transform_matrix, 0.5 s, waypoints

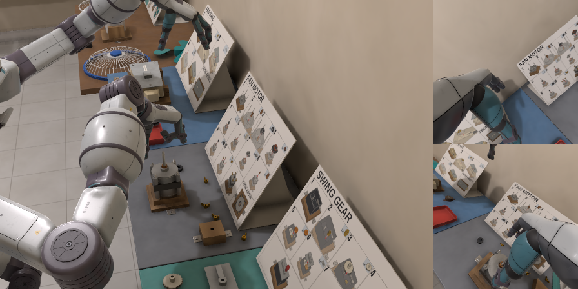R 645 43 168, -1 10 -99, 86 51 5, 72, tips 21 -6 153, 21 119 155, 9 54 93. L 709 397 322, 0 0 -100, -100 0 0, 119, tips 22 14 152, 30 -130 154, 6 -130 154. Camera 737 -1275 1004, 3 84 -54, 100 -5 -2
right matrix: -0.511 0.860 -0.007 0.645 0.855 0.509 0.102 0.043 0.092 0.046 -0.995 0.168; gripper: 0.072; thumb: 0.021 -0.006 0.153; index: 0.021 0.119 0.155; middle: 0.009 0.054 0.093
left matrix: 0.000 -1.000 0.000 0.709 -1.000 0.000 0.001 0.397 -0.001 0.000 -1.000 0.322; gripper: 0.119; thumb: 0.022 0.014 0.152; index: 0.030 -0.130 0.154; middle: 0.006 -0.130 0.154

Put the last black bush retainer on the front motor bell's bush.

right matrix: -0.512 0.859 -0.007 0.674 0.856 0.511 0.082 0.140 0.074 0.036 -0.997 0.097; gripper: 0.043; thumb: 0.022 0.014 0.150; index: 0.022 0.098 0.144; middle: 0.009 0.054 0.092
left matrix: 0.000 -1.000 0.000 0.709 -1.000 0.000 0.000 0.398 0.000 0.000 -1.000 0.321
